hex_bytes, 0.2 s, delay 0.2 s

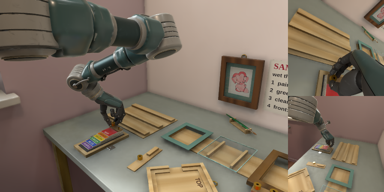R -137 394 783, -2 100 0, 91 2 41, 10, tips 14 34 124, 24 58 125, 6 60 125, -10 41 59, -22 40 54. Base. Camera 449, -1 35 94, 100 4 0

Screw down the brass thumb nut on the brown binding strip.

8048037FF808816CF0FFF800800800800800800800800800800800800800800800800800800
